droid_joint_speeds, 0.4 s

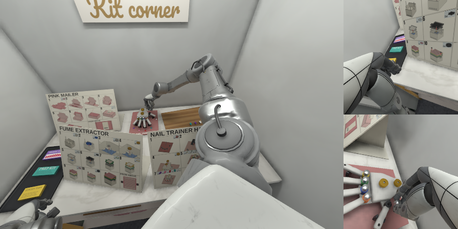R joints 71 78 -111 70 -41 16 150, 677 -537 88, 0 -1 -100, 100 9 0, 5, tips 17 38 134, 26 61 136, 7 58 135, -11 47 60. L joints 13 9 -33 138 -9 -114 34, 469 134 133, 0 0 -100, -100 0 0, 104, tips 9 10 133, 25 -112 135, 6 -113 135, -11 -113 131. Torso joints 793. Base. Head -53 41. Camera 106 -70 659, 45 -60 -66, -80 -61 0

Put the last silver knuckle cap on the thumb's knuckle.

[-0.02, -0.03, -0.02, 0.04, -0.01, -0.09, 0.04, 1.00, 0.000, 0.000, 0.000, 0.000, 0.000, 0.000, 0.000, 0.000, 0.000, 0.000, 0.000, 0.000, 0.00, 0.00, 0.00, 0.00, 0.00, 0.00, 0.00, 0.00, 0.000, 0.000, 0.000, 0.000, 0.000, 0.000, 0.000, 0.000, 0.000, 0.000, 0.000, 0.000, 0.000, 0.000, 0.000, 0.000, 0.00, 0.00]
